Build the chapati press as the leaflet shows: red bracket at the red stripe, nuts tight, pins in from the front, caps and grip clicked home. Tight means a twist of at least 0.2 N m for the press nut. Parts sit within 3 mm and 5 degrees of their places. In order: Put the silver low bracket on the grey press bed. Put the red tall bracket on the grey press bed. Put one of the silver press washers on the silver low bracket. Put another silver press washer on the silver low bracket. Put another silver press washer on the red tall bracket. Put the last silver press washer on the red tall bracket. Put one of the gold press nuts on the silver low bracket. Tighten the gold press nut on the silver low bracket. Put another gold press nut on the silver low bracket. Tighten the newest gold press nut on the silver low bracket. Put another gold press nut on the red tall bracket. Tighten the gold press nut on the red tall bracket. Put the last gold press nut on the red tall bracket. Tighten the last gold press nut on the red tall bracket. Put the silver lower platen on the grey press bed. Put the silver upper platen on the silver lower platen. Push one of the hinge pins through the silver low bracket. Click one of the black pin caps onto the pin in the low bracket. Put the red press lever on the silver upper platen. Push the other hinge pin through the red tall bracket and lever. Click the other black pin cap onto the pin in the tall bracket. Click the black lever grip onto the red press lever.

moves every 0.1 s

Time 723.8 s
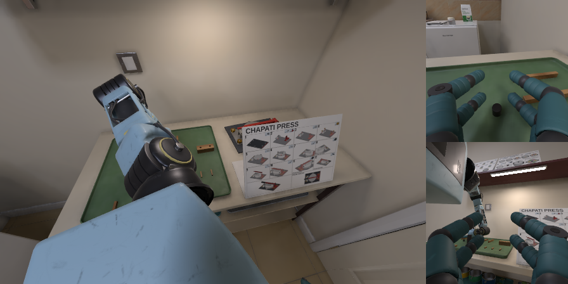C546 R548609242454450573586495550036t519474631i519526631m481526631r481473631e586583150 L405634348402522497497500600032t518524631i519476631m481476631r481524631e437547339 E563546

L500525499
L500514498
hold
hold
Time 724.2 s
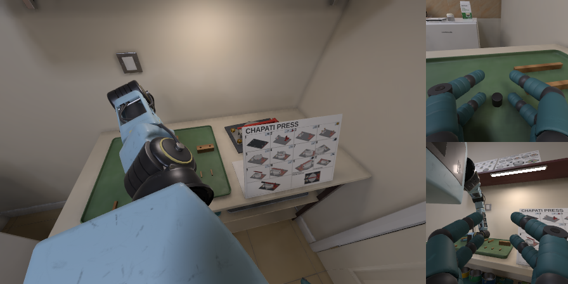C546 R548609242454450573586494550036t519474631i519526631m481526631r481473631e586583150 L405639348403522498498500600032t518524631i519476631m481476631r481524631e441552342 E563546

hold
hold
Lt500485501i500508502m500509501r500492502
Lm500517495r500483495
Lt500488500i500509501m500517495r500483495
